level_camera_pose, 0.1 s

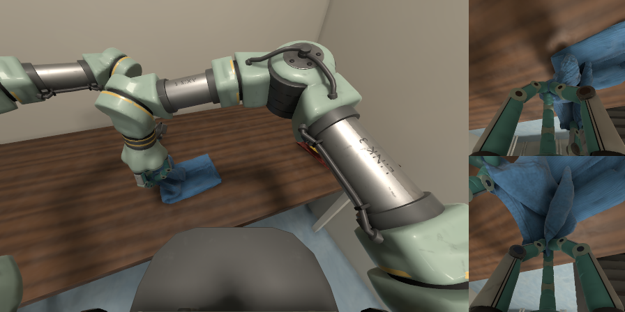R -230 360 266, -22 97 6, 77 21 -61, 2, tips 0 -6 147, 8 5 144, -8 8 148. L -296 360 388, -7 99 -14, 89 12 44, 3, tips 0 13 144, 7 -1 147, -8 -1 146. Base. Head 0 45. Camera 1286, 0 71 70, 100 0 0
R443590317478597506577521439002t500500500i500500500m500500500 L426590347493599486589512544003t500500500i500500500m500500500 B500500500 E500500

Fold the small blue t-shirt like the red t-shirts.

R442590316478597505577521439043t500534474i468481470m538475461 L426590347492599486589513544040t500474482i461519462m537518463
